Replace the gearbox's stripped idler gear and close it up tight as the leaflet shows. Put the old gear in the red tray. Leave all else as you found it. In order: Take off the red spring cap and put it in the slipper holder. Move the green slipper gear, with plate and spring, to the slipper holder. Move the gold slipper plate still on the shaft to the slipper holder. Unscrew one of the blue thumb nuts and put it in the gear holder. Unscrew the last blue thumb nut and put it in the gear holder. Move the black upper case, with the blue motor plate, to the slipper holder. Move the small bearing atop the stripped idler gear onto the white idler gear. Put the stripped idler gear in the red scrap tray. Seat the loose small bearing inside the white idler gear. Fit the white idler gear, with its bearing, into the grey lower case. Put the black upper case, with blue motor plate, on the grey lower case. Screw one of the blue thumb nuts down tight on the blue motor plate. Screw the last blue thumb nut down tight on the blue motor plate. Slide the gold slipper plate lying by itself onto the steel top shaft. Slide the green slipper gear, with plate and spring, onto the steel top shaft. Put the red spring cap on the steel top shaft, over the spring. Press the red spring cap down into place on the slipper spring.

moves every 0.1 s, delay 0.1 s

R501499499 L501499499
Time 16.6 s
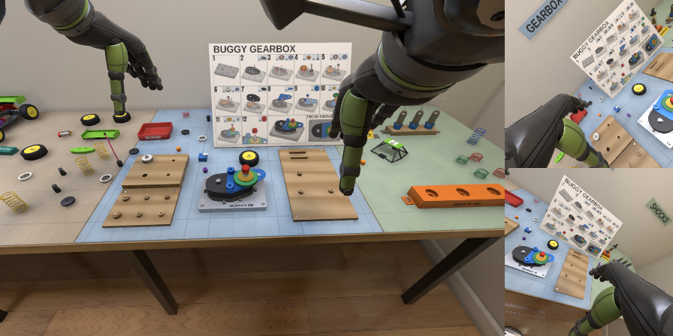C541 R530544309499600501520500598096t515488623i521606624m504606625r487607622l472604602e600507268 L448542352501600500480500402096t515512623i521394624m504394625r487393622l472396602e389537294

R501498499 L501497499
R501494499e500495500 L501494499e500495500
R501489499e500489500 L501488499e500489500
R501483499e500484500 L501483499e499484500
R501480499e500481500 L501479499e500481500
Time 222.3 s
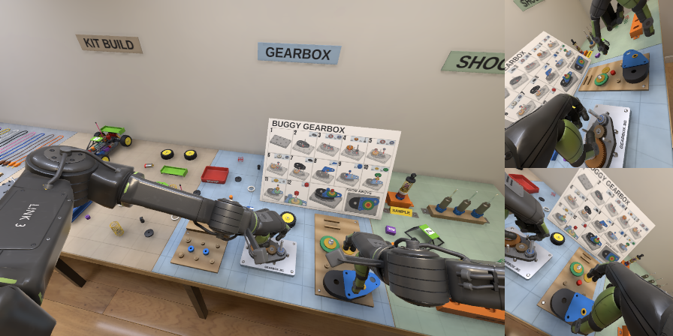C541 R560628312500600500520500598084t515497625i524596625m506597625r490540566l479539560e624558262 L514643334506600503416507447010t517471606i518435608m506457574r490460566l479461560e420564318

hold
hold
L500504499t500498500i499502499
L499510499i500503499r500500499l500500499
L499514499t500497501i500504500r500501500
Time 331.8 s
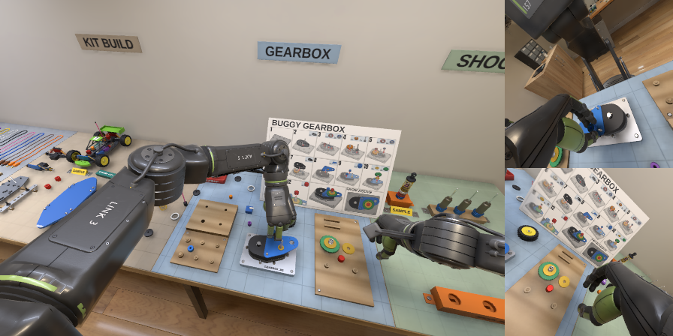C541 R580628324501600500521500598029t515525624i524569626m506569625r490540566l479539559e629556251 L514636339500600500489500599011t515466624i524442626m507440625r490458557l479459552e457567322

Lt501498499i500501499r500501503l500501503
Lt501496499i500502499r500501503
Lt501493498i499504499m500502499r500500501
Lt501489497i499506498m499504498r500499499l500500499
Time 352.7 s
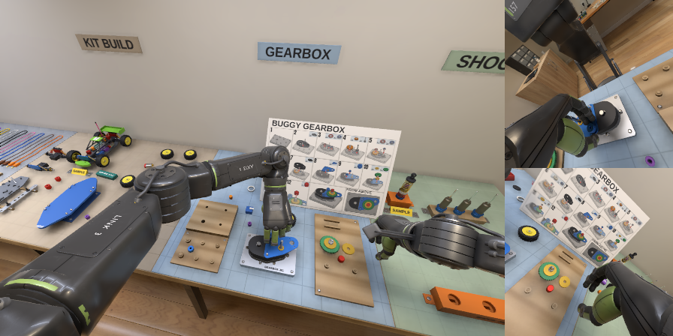C541 R580628324501600500521500598029t515525624i524569626m506569625r490540566l479539559e630556251 L512640340500600500491500600024t515472624i523434625m506433626r490459566l478461559e457577320

hold
hold
Lt500496500i500505500m500506500
L498499499500501499500
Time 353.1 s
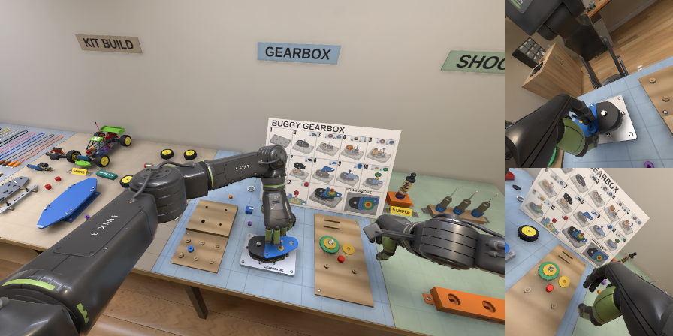C541 R580628324500600500521500598029t515525624i524569626m506569625r490540566l479539559e629556251 L512641340499600500489499599023t515472624i523434625m506434626r490459566l478461559e456577320

L499499499500502499500t500496500i500505500m500506500
L499499499500504500500t500497500i500503500m500501499
L499499500500512500500t501498499i500502499m500503498
L499499500501523500500t501493497i499504498m500505497r500500498l501499498
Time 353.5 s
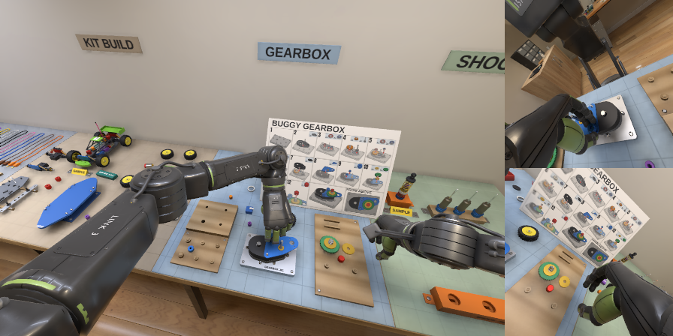C541 R580628324501600500521500598029t515525624i524569626m506569625r490540566l479539559e629556251 L512641340500600500494500600014t515467624i524439626m506438626r490459566l478461559e459577320

L499499500501538500500t502487496i499506498m500508497r500500497
L499499500501550501500t501488496i499506498l501500497
L498499500501554501500i499506498m500508497r500500497l500500498
L498499500501555500500i499507498r500500497l500500498
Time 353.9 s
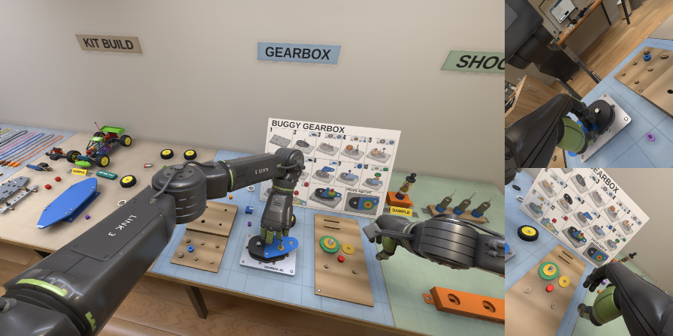C541 R580628324501600500521500598029t515525624i524569626m506569625r490540566l479539559e629556251 L512641340500600500543500590009t516464623i523440625m506440625r490459563l479460557e468575319

L497499500501555500500t500489496r500500497l500500498
L497500500501555500500i499506498r500500497l501499498
L498499500501556500500t501488496l501499498
L498499499501556500500t501487496i499504499r500499497l500499498
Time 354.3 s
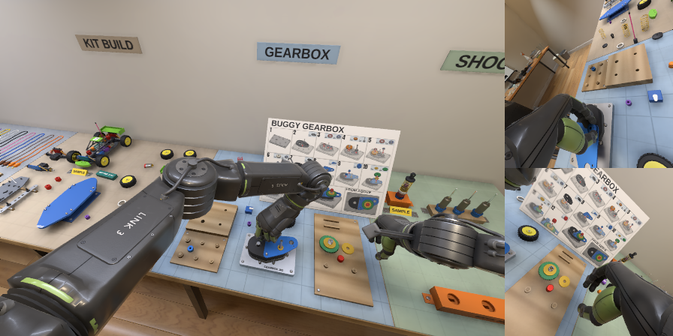C541 R580628324501600500521500598029t515525624i524569626m506569625r490540566l479539559e629556251 L512641340501600500595499531009t515465623i523442624m506441625r490459560l479460554e471570319

L498499499501555500500
L498499499501555500500
L498499499500555500500m500505498r499499499l500499499
L498499499500555500500
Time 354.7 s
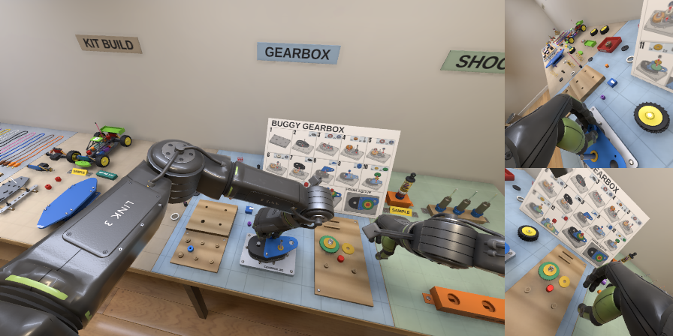C541 R580628324501600500521500598029t515525624i524569626m506569625r490540566l479539559e629556251 L512641340500600500587500451009t515466623i523442625m506442624r490459557l479459552e464563322

L499499499500555499500e466486505
L499498498500555499500e460491505
L499498498501556499500
L499498498501556499500
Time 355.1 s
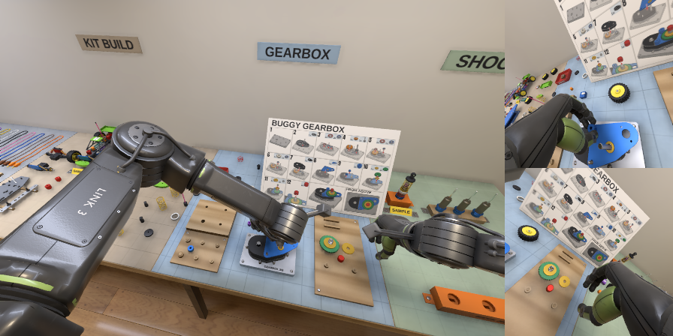C541 R580628324501600500521500598029t515525624i524569626m506569625r490540566l479539559e629556251 L512641340499600499524500403009t516466623i523442625m506441625r490458557l478458552e451556324

L499498497500555499500
L498498497500554498500e457495494
L498498497500545498500e464502494
L499498497500532498500e474507495
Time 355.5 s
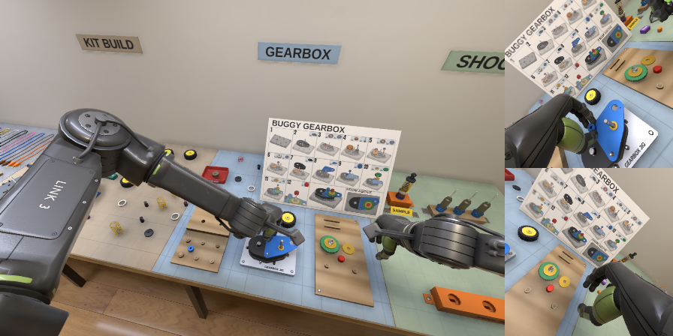C541 R580628324501600500521500598029t515525624i524569626m506569625r490540566l479539559e629556251 L512641340498600500446499416009t516465623i523441625m506441625r490458557l478458552e434551322

L500498498500517498500t498489496i499507497m500507497r500499499l500500499
L500498498
hold
hold
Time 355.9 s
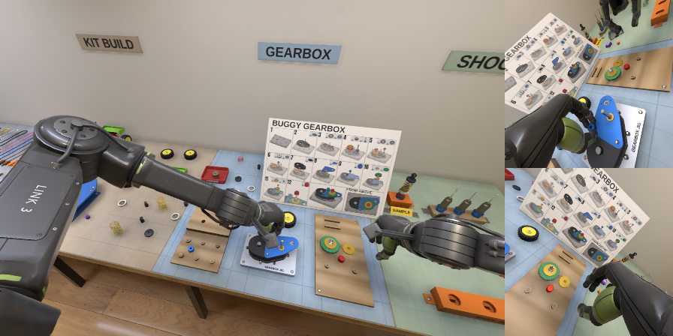C541 R580628324501600500521500598029t515525624i524569626m506569625r490540566l479539559e630556251 L512641339500600501424500435009t516464623i524441625m506440625r490457556l478458551e428553321

Lt500494498i499503499m500504498
L500498498499497500500t501500500i500499500m500501500
L500498498499488500500t501502500i500497500m500498500
L500498499499477500500t500504500i500496500m500496500
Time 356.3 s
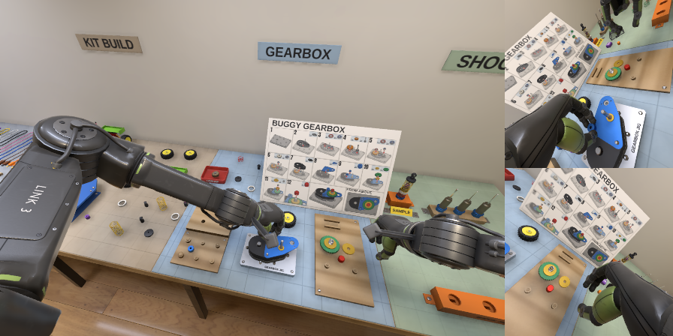C541 R580628324501600500521500598029t515525624i524569626m506569625r490540566l479539559e630556251 L512641339500600500427500432011t515466623i524440625m506439626r490457556l478458551e428554321

L500499500499462500500i500496500
L500499501500450501500t500502500
L499500501500445501500t500502501m500498500r500501502l500501501e541519505
L499500501500444501500t500503501i500498501m500498500r500502506l501502505
